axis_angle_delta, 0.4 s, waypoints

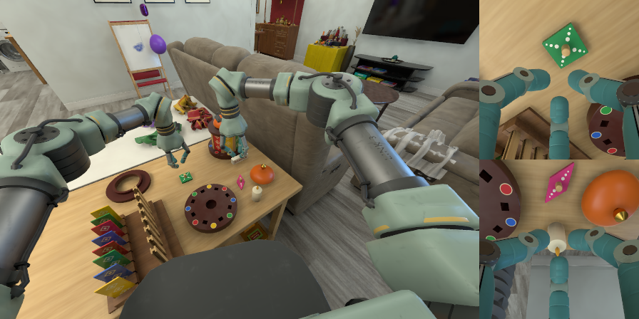R 570 -110 178, -12 -13 -98, -2 -99 13, 20, tips 0 -18 146, 15 9 146, -16 9 146. L 643 130 108, 0 0 -100, 26 -97 0, 20, tips 0 18 146, 16 -9 147, -16 -9 147. Base. Head -12 43. Camera 109 -17 585, 71 -15 -68, -21 -98 0

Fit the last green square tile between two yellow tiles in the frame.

right position: -0.2 -0.9 -9.7; rotation: -0.15 -0.63 0.76 12.5; gripper: 2.0; thumb: 0.0 0.0 0.0; index: 0.0 0.0 0.0; middle: 0.0 0.0 0.0
left position: 0.0 0.0 0.0; thumb: 0.0 -0.1 0.0; index: 0.0 0.0 0.0; middle: 0.0 0.0 0.0
base: 0.0 0.0 0.0
